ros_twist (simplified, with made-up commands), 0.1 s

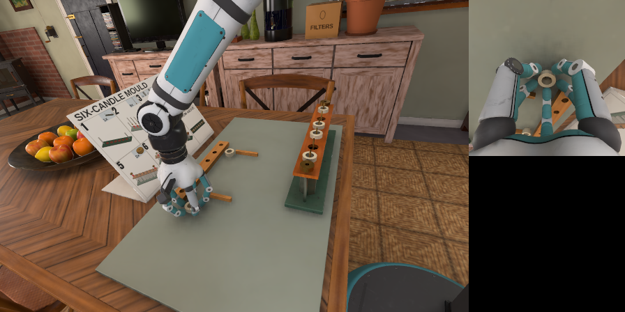R 650 270 34, 0 0 -100, 91 -42 0, 38, tips 0 -28 146, 25 -8 146, 15 21 146, -16 22 146, -24 -8 146. Base. Camera 275 525 455, 52 -64 -56, -82 -56 -12

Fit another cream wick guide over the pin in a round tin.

twist: {linear: {x: 0.000, y: 0.000, z: 0.000}, angular: {x: 0.00, y: 0.00, z: 0.00}}
gripper: {position: 0.034}
thumb: {thumb_x: 0.000, thumb_y: -0.019, thumb_z: 0.014}
index: {index_x: 0.052, index_y: -0.023, index_z: 0.034}
middle: {middle_x: 0.035, middle_y: 0.037, middle_z: 0.027}
ring: {ring_x: -0.033, ring_y: 0.053, ring_z: 0.034}
little: {little_x: -0.046, little_y: -0.012, little_z: 0.027}
cmd_vel: {linear: {x: 0.000, y: 0.000}, angular: {z: 0.00}}
